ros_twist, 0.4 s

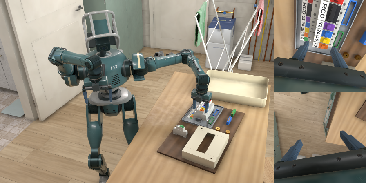R 485 -12 347, 0 0 -100, 0 100 0, 110. L 289 563 96, -1 1 -100, 57 82 0, 63. Base. Camera 1746 149 1173, -85 2 -53, 6 100 -5

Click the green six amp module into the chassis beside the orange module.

right_twist: {linear: {x: 0.000, y: 0.000, z: 0.000}, angular: {x: 0.00, y: 0.00, z: 0.00}}
right_gripper: {position: 0.110}
left_twist: {linear: {x: 0.136, y: -0.149, z: 0.038}, angular: {x: -0.02, y: -0.02, z: 0.00}}
left_gripper: {position: 0.064}
cmd_vel: {linear: {x: 0.000, y: 0.000}, angular: {z: 0.000}}
